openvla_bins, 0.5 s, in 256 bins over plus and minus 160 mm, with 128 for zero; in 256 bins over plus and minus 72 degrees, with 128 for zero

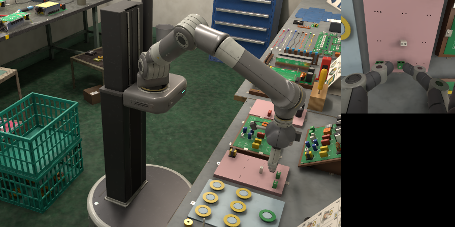R 364 174 1343, 0 83 56, 42 -51 75, 17, tips 0 -21 176, 30 123 159, 0 19 178, -30 125 157. Base. Camera 881, 3 -87 -49

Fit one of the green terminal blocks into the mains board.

128 155 104 128 128 128 27 128 128 128 128 128 128 128 128 128 128 128 128 128 128 128
